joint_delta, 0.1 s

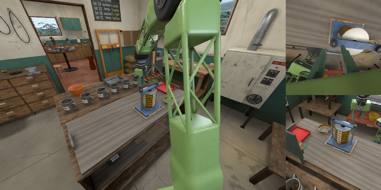R joints -5 19 103 0 57 132, 740 62 308, 0 0 -100, 80 -60 0, 42. Torso joints 619. Base. Head -10 33. Camera 28 179 681, 83 -15 -54, -18 -98 0

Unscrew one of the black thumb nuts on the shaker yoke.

E501500
